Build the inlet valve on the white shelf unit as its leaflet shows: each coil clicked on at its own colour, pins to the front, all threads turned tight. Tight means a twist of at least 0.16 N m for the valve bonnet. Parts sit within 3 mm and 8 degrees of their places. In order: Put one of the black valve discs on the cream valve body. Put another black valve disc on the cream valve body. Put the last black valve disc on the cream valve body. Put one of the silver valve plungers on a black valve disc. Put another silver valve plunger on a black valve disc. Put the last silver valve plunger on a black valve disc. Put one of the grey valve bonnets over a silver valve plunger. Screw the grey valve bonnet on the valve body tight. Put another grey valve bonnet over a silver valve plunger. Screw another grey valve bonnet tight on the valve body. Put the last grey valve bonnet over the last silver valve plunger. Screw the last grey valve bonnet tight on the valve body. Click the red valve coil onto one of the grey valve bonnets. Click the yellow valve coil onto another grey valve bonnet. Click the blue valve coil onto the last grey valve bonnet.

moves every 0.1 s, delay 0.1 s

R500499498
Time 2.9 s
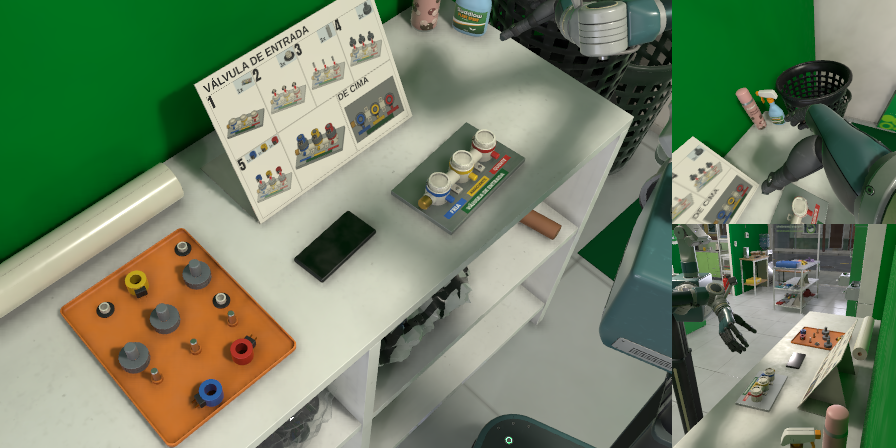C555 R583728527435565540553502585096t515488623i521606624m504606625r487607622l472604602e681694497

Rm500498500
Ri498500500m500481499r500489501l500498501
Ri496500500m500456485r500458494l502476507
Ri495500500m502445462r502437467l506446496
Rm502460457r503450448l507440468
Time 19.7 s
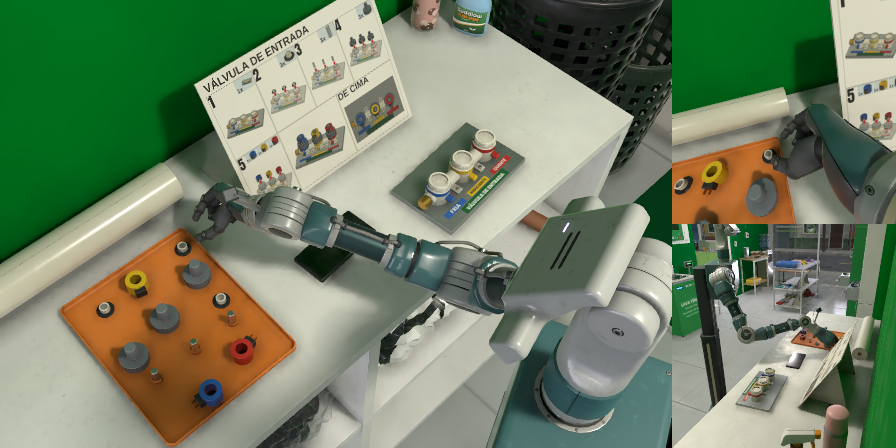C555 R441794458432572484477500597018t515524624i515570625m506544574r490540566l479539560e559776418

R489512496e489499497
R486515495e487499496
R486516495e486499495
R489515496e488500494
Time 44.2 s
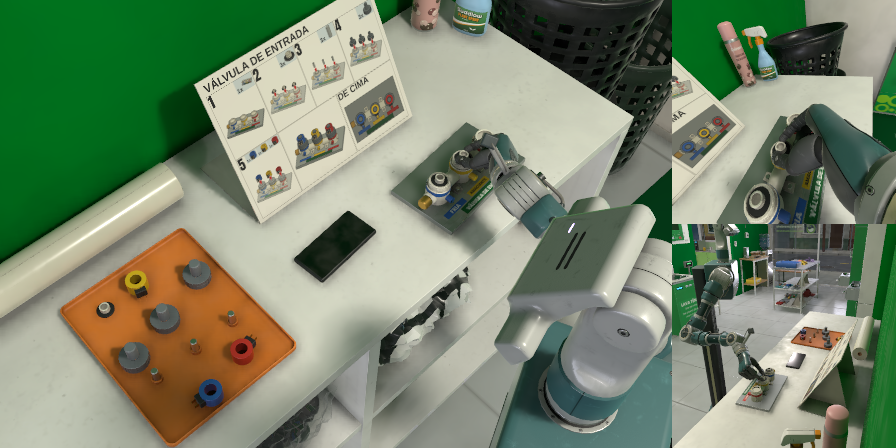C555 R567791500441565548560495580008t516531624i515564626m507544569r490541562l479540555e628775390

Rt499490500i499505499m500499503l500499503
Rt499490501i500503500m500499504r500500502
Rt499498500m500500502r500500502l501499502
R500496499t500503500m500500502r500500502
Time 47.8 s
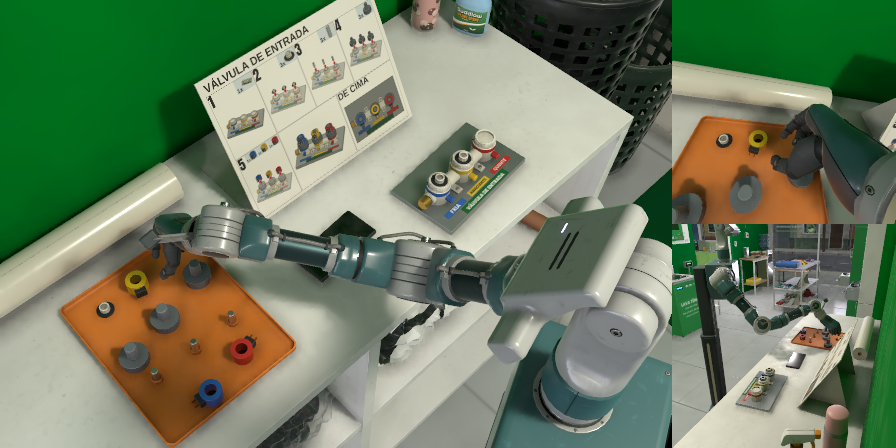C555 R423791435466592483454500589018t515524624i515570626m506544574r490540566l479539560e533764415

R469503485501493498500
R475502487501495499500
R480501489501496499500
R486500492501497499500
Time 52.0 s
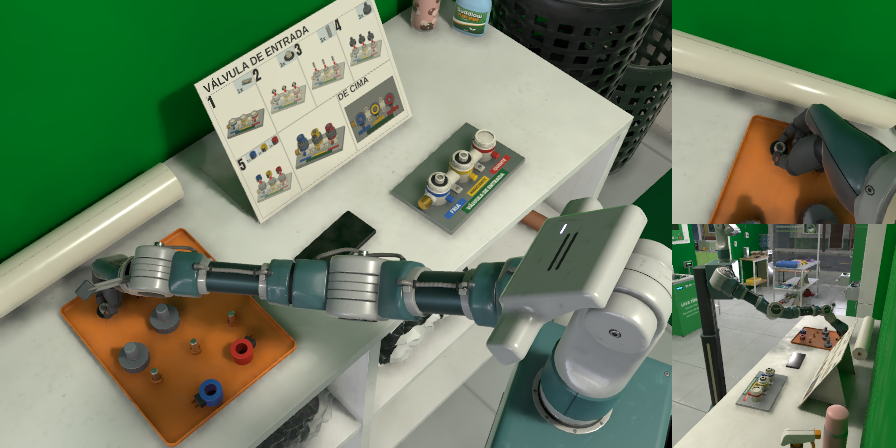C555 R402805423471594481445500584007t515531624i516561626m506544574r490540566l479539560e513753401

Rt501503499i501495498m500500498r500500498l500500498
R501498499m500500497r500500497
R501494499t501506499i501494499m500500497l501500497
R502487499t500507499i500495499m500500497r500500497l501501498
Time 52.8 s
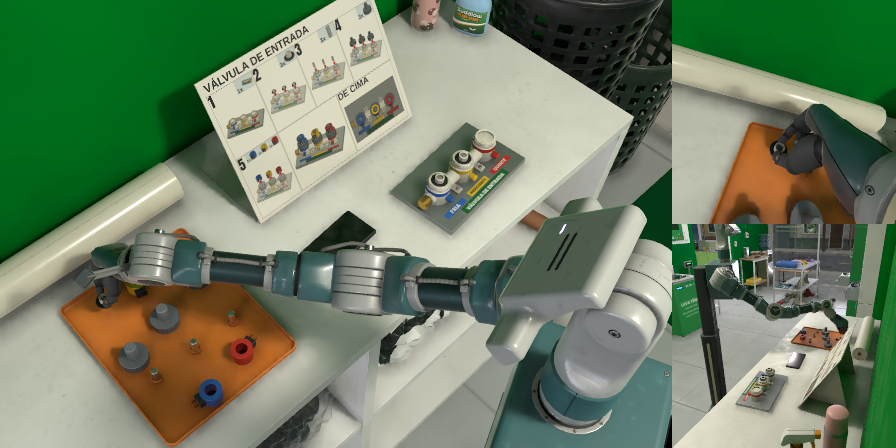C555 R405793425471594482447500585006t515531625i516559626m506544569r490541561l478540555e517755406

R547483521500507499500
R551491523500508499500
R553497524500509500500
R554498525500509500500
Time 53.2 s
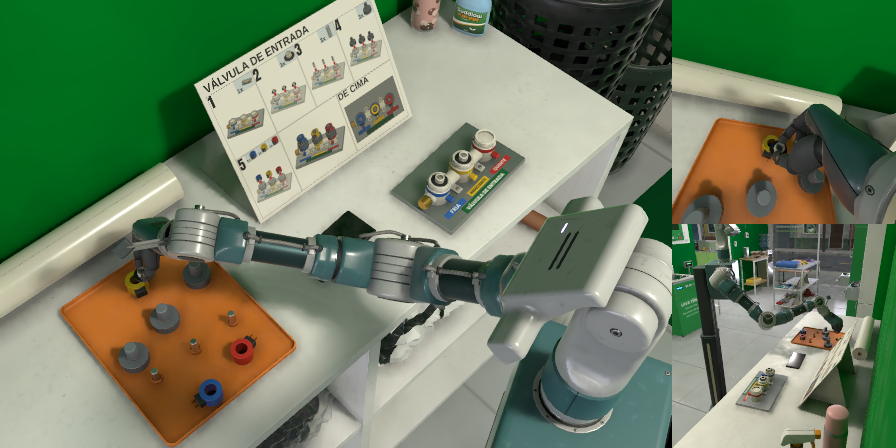C555 R425788435469594486457499590006t515531625i516559626m506544569r490541561l478540555e533763416

R554498525499509499500
R554498525499509499500e541509519
R553498525500509500500e543506518
R554498526500509500500
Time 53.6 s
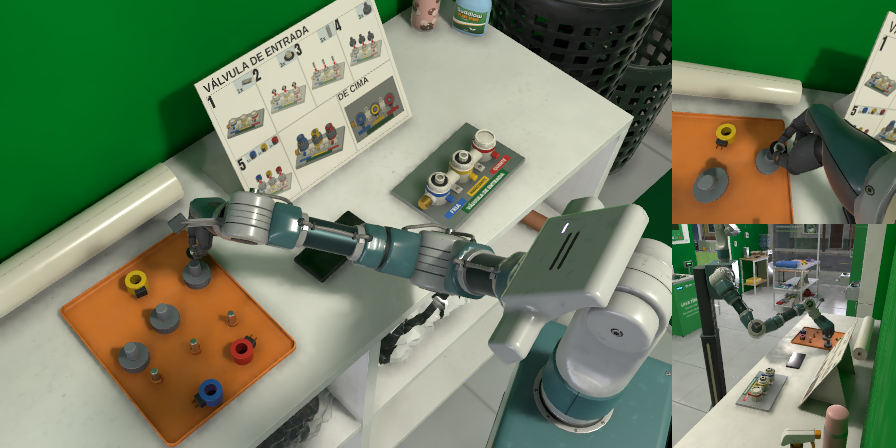C555 R447787446467594489469500595006t515531625i516559626m506544569r490541561l478540555e551768424

R554497525500509499500
R554497525500509499500
R553497525500509500500
R553498525500509500500
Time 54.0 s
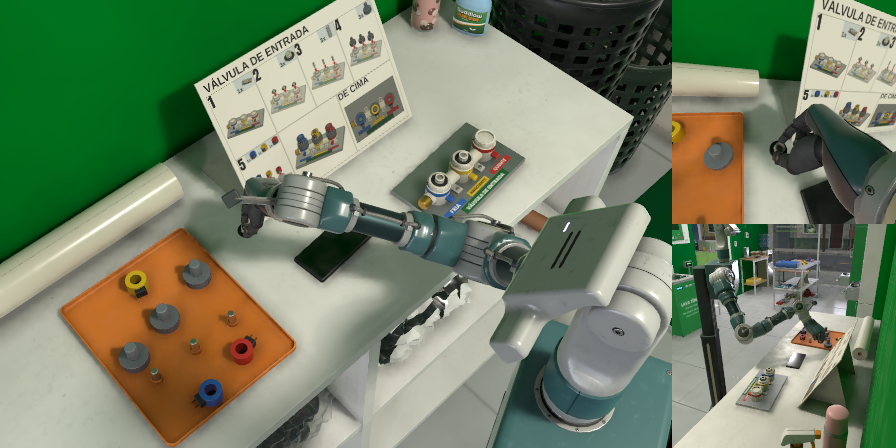C555 R469786457466594494481500598006t515531625i516559626m506544569r490541561l478540555e569769429

R553497525500509499500e544493510
R552497525500509499500e544490509
R552497525500509500500e544489506
R553497524500509500500
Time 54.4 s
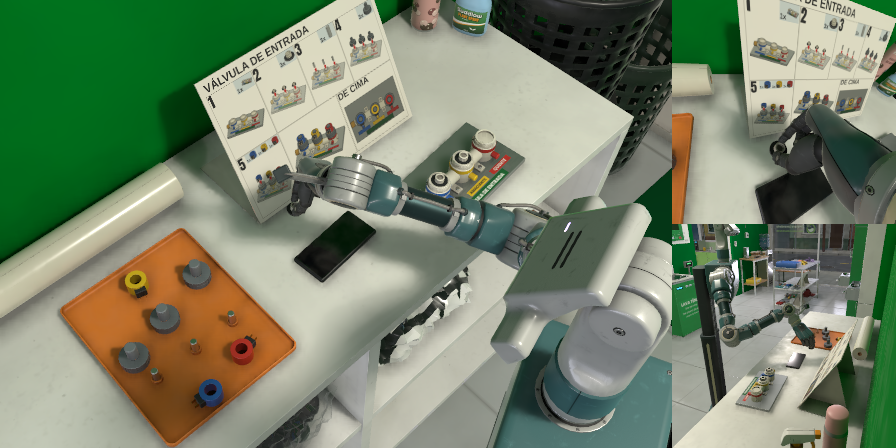C555 R491785469465594498494500600006t515531625i516559626m506544569r490541561l478540555e588766432

R553497524500509500500
R552496525500509499500
R552497525500509499500
R552497525500509499500
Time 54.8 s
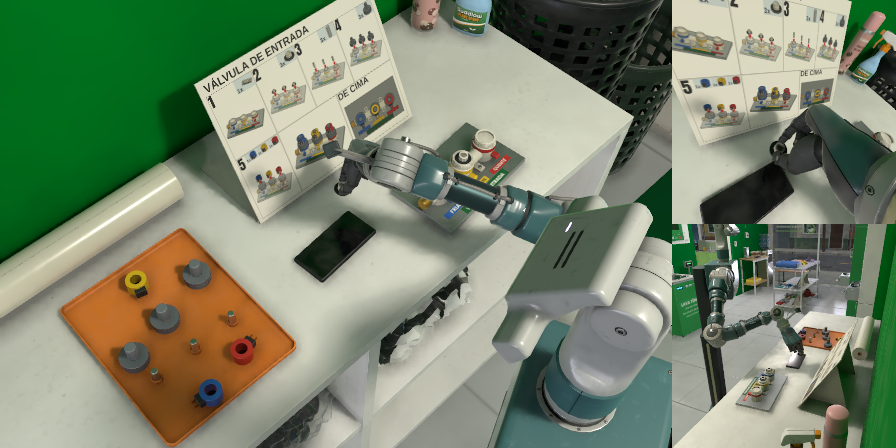C555 R513784480465594502507500600006t515531625i516559626m506544569r490541561l478540555e605762431

R553497525500509500500
R552496525500509500500e530495487
R553497524500509500500e527496486
R552497525501509500500e523498486
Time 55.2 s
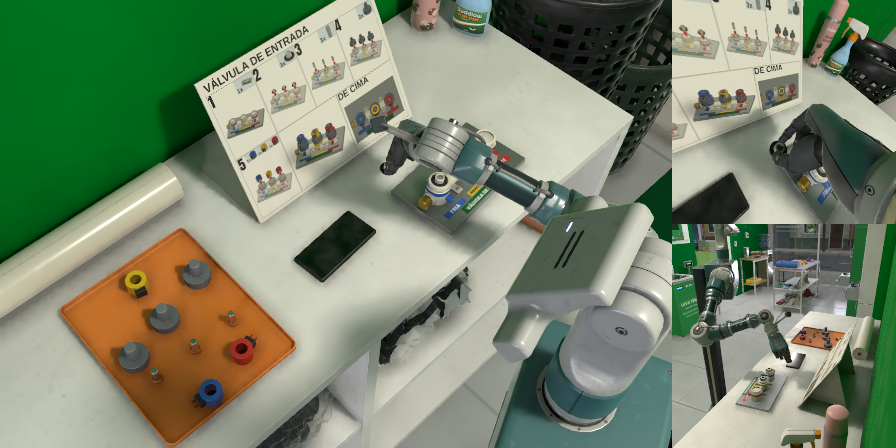C555 R534783491465594506520501598006t515531625i516559626m506544569r490541561l478540555e618760425

R553497525501509499500e519499486
R552497525500509499500e516499487
R551497524500509500500e513499489
R549497524500509500500e511498491
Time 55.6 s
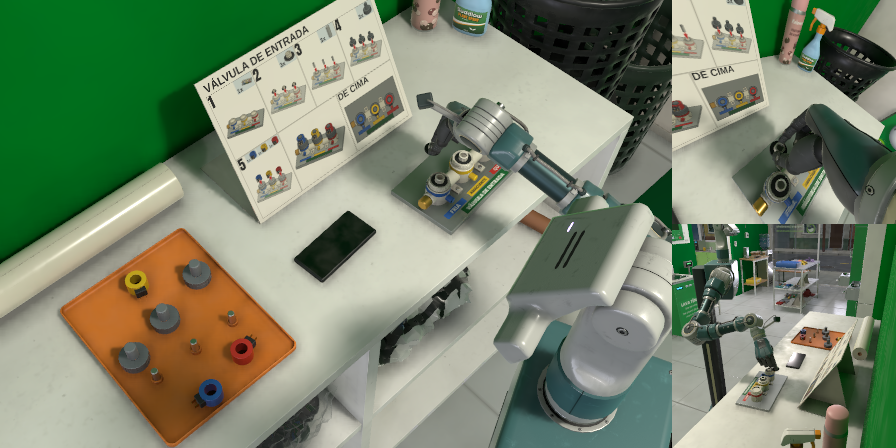C555 R556782502467594510532501595006t515531625i516559626m506544569r490541561l478540555e625759420

R546497522500508499500e509498494
R541497520501507499500e507497496
R535500516501507500500
R528504513501506500500
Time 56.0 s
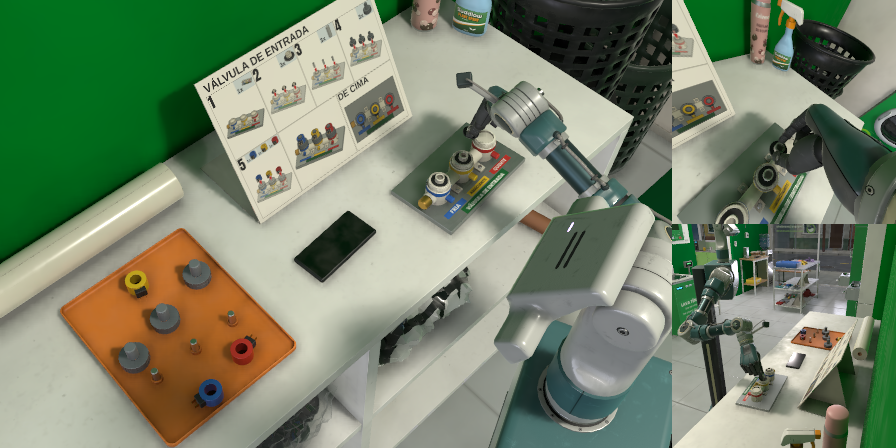C555 R574781511468594514542501591006t515531625i516559626m506544569r490541561l478540555e628759417

R519510508t502506499i501496499r500500499
R511514505500502499500
R504513502
R500509500
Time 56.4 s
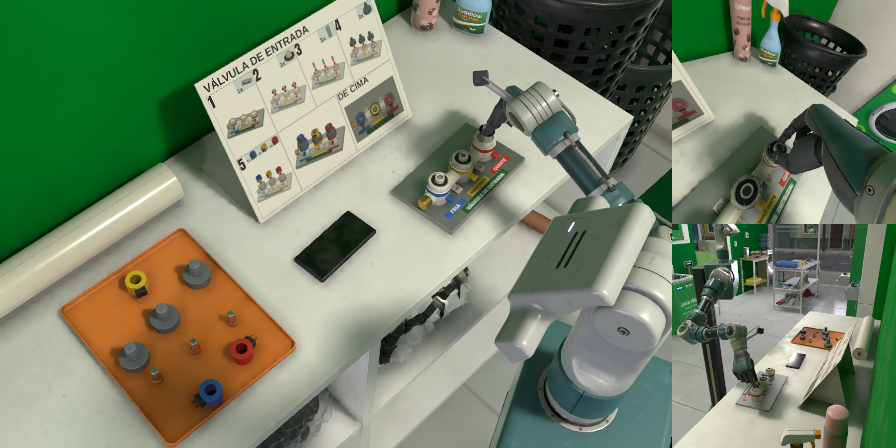C555 R579786514469594515545500589006t516531625i516560626m506544569r490541561l478540555e628760416

R499505498
hold
Rt499505498
hold
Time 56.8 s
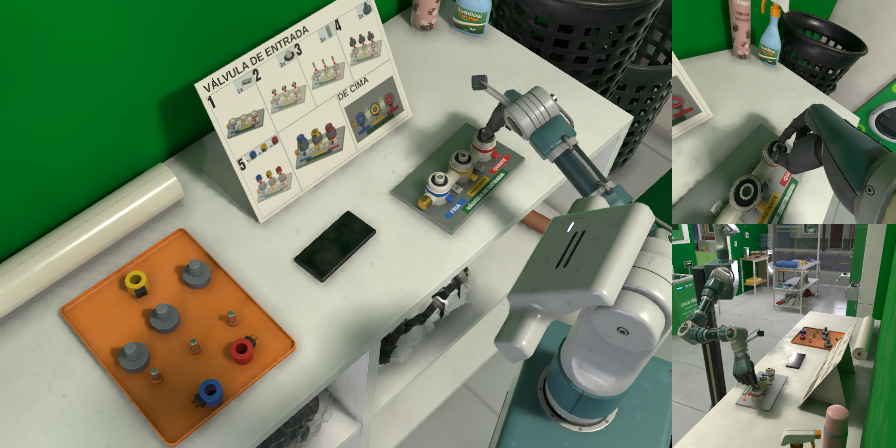C555 R579788514469594515545500589006t516531625i516560626m506544569r490541561l478540555e628760415

hold
hold
hold
R499499499t502505499
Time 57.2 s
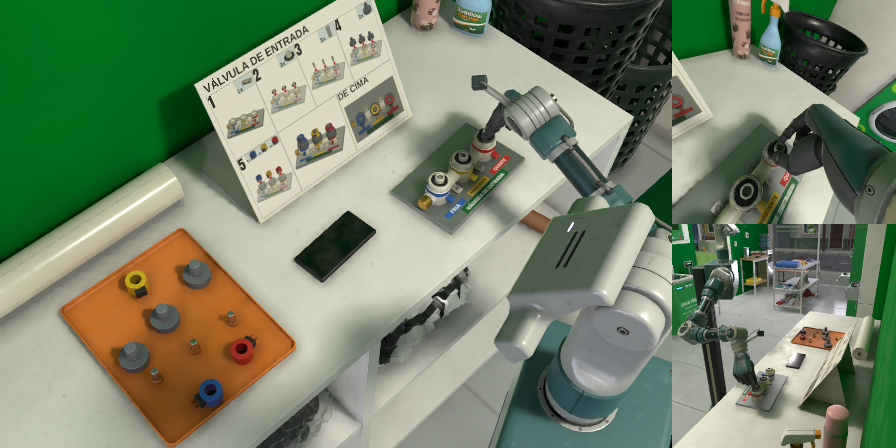C555 R579788514469594515545500589006t515531624i516560626m506544569r490541561l478540555e628760415

hold
hold
hold
hold
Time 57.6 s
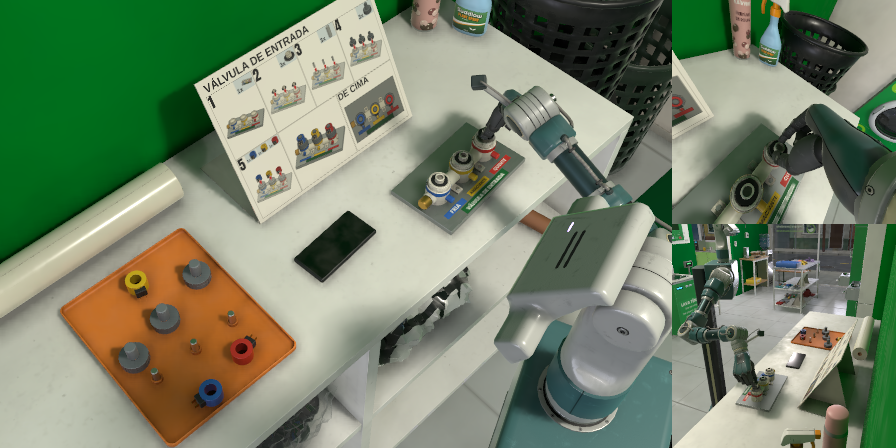C555 R579788514469594515545500589006t516531624i516560626m506544569r490541561l478540555e628760416

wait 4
R499501499502500499500
R499502499505500497500
R499503499505500497500
R500503498503500498500
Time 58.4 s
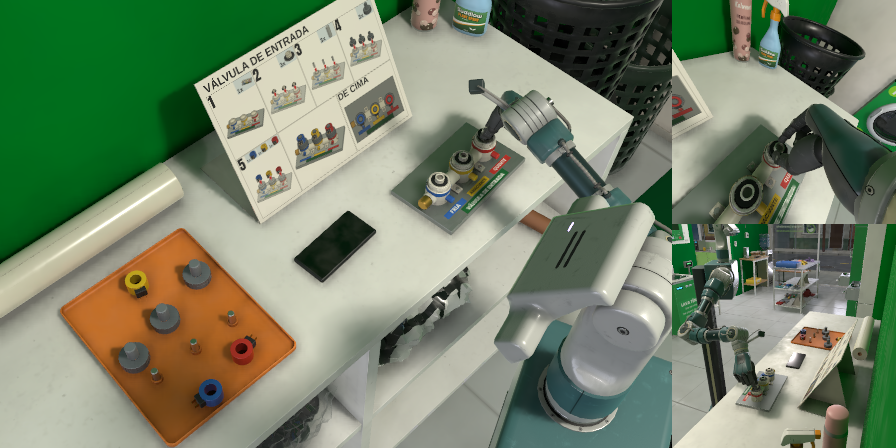C555 R579789514472594520545495589006t516531624i516560626m506544569r490541561l478540555e628761414

R499503499
R499503499
R500503499
R500502499
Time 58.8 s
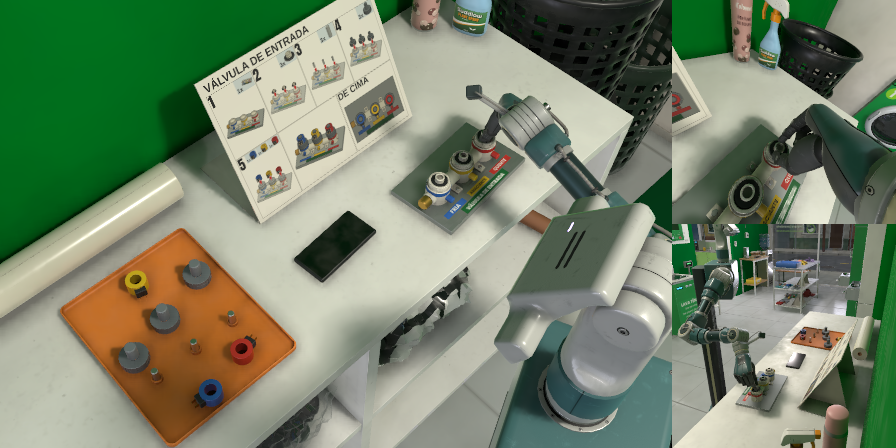C555 R579790514472594520545494589006t516531624i516560626m506544569r490541561l478540555e628762414

R500502499
hold
hold
R500499499
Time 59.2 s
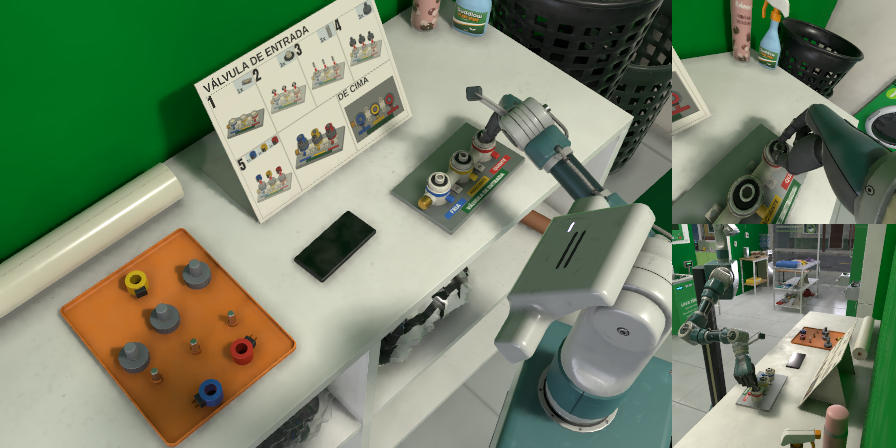C555 R579791514472594520545494589006t516532624i516560626m506544569r490541561l478540555e628762414

Rt499505499i500494498
hold
hold
hold
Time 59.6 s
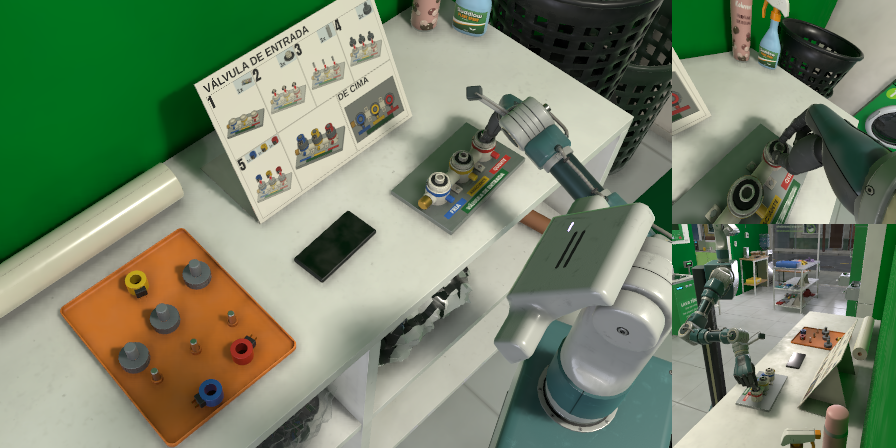C555 R579790515472594520545494589006t516532624i516560626m506544569r490541561l478540555e628762414

hold
Rt500503499i501497499
Rt500501500i500499500
Rt500499500i500501500
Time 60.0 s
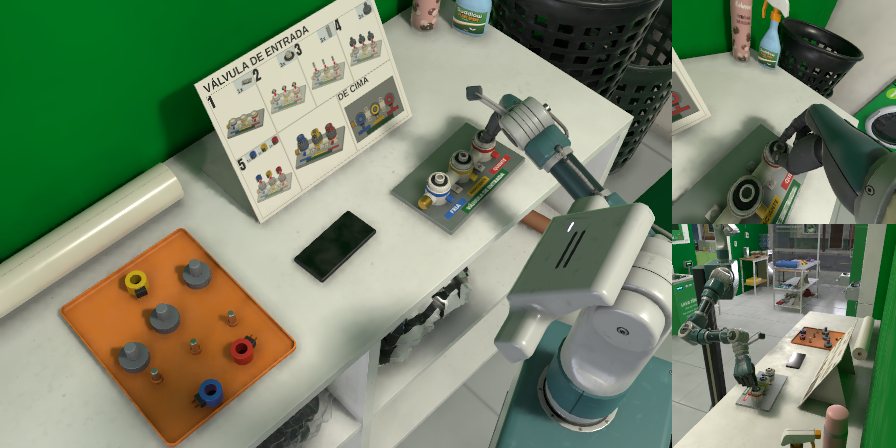C555 R579790515472594520545494589006t516531624i516561626m506544569r490541561l478540555e628762414

Rt500498500i499501500
Rt500497500i500502500
Rt500496500i500503500
Rt500492500i500507499m500500502r500500502l500500501
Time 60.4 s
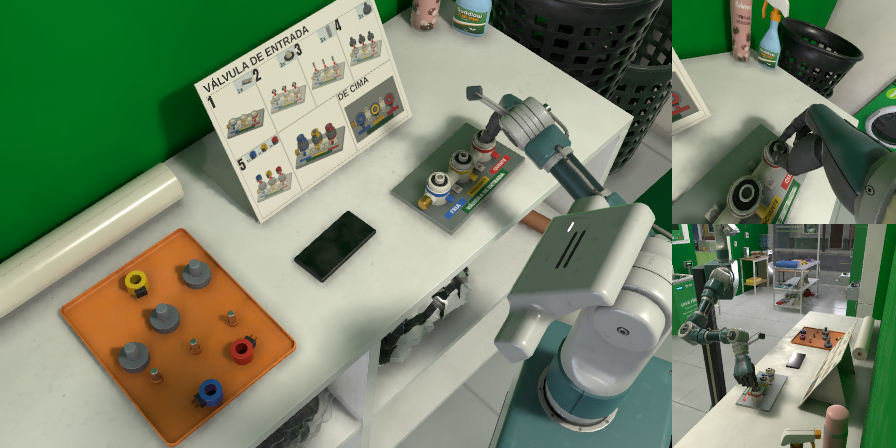C555 R579790515472594520545494589008t516531624i516563626m506544569r490541561l478540555e628762414

R499500498t499491500l500500502
Rt498491501i499504500m500500502
R499500498t498491501m500500502r500500502l500500502
R500497499t499498500m500500502
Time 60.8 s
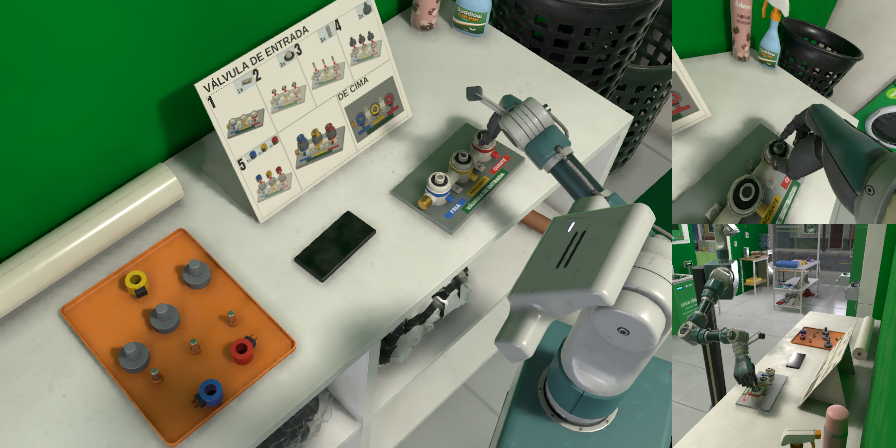C555 R579791514472594520545494589020t515521624i515569626m506544571r490541563l478540557e628762414

R500492499t500502500m500500502r500500502
R499485498t500504500i500497500m500500502r500499502l501499502
R498476497t501510499i501491498m500500501r500499501l501499500
R491474492501497501500t500504500i500498500m500500501r500499501l501499501
